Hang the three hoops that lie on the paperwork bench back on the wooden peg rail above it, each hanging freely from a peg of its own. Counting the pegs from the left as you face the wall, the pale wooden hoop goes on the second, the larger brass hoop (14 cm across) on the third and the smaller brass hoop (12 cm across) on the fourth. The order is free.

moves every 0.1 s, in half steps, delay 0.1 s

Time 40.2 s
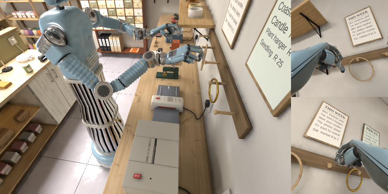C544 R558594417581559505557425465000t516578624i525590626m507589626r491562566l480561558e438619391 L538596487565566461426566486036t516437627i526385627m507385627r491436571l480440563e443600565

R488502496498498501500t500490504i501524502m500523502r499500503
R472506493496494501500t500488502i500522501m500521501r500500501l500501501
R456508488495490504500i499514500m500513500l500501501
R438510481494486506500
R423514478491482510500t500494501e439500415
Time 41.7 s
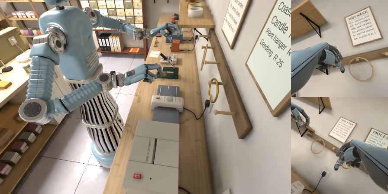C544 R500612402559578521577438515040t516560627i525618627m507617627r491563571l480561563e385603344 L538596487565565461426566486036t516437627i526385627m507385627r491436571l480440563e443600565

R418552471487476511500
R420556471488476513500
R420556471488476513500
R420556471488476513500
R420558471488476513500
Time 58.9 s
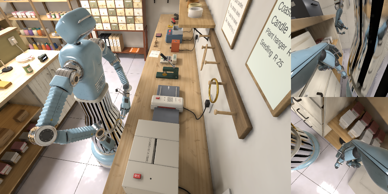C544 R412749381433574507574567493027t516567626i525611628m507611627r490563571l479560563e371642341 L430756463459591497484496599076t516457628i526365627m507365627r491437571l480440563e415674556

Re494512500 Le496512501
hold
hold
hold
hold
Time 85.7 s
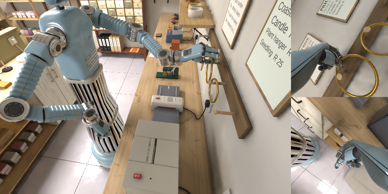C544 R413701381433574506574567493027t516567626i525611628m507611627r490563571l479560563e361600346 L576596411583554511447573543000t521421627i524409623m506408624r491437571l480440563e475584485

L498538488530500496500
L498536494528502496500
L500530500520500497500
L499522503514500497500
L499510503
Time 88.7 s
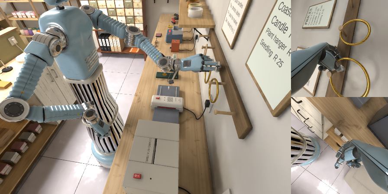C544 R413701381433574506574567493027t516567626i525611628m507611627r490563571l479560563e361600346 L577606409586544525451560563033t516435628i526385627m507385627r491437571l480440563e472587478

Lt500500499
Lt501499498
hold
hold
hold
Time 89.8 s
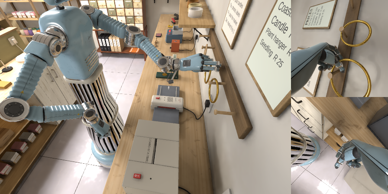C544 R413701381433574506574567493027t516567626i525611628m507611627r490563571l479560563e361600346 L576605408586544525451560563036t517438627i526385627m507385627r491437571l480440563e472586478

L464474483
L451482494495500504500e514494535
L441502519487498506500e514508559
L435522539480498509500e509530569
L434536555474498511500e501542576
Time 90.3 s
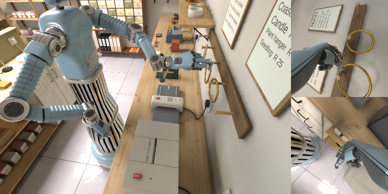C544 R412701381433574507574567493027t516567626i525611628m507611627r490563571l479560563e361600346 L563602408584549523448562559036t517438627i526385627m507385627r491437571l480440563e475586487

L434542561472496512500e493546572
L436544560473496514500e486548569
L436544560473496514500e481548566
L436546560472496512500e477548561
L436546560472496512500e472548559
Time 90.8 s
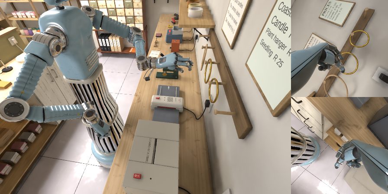C544 R413701381433574507574567493027t516567626i525611628m507611627r490563571l479560563e361600346 L544614423577563510439568540036t517438627i526385627m507385627r491437571l480440563e473598507

L436546560473496514500e467546558
L439544557473496514500e464542555
L444540553476496510500e464538549
L452534544480496509500e468530541
L460530537484498508500
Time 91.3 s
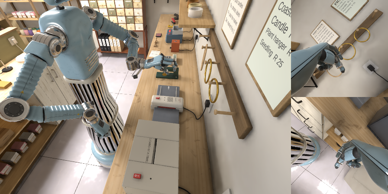C544 R413701381433574506574567493027t516567626i525611628m507611627r490563571l479560563e361600346 L527626438569572495431569522036t517438627i526385627m507385627r491437571l480440563e464610523

L470524529487498506500
L478518521489498506500
L484512516492498503500
L489508510496498501500
L493506505498500501500
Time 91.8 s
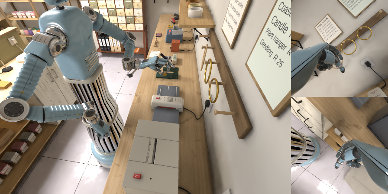C544 R413701381433574506574567493027t516567626i525611628m507611627r490563571l479560563e361600346 L520631444566574489427567514036t517438627i526385627m507385627r491437571l480440563e458615530

L497502503
hold
L500500500
hold
hold
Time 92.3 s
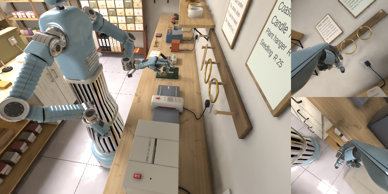C544 R413701381433574506574567493027t516567626i525611628m507611627r490563571l479560563e361600346 L519631444566574488427567513036t517438627i526385627m507385627r491437571l480440563e457615531

hold
hold
hold
hold
hold
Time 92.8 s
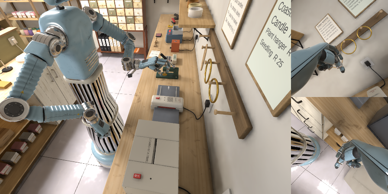C544 R413701381433574506574567493027t516567626i525611628m507611627r490563571l479560563e361600346 L519631444566574488427567513036t517438627i526385627m507385627r491437571l480440563e457615531

done
